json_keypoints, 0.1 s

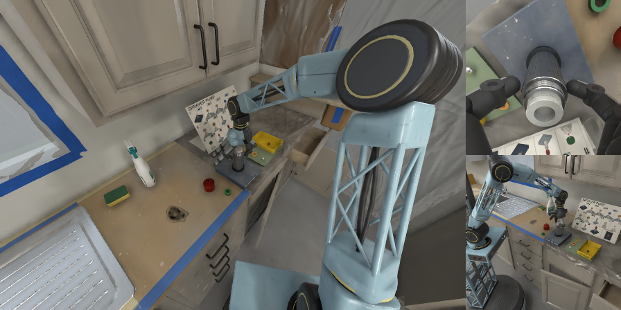R 628 289 1042, 0 1 -100, -48 88 1, 60, tips 0 -43 167, 30 125 157, 0 41 169, -30 122 160. Base. Head 10 44. Camera 21 217 1639, 71 12 -70, 17 -99 0
{"arm": {"points": [628.3, 288.6, 1162.1, 647.1, 254.0, 1041.8, 608.9, 324.6, 1042.3], "thumb": [0.0, -42.7, 166.9], "index": [30.3, 124.6, 157.0], "middle": [0.0, 40.9, 169.0], "ring": [-30.3, 121.7, 159.6]}, "base": [0.0, 0.0, 0.000], "head": [0.167, 0.771]}

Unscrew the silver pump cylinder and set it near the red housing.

{"arm": {"points": [629.0, 289.7, 1162.1, 630.4, 249.2, 1042.2, 625.4, 329.6, 1042.0], "thumb": [0.0, -42.9, 167.0], "index": [30.3, 124.7, 156.9], "middle": [0.0, 41.0, 169.4], "ring": [-30.3, 125.3, 156.2]}}
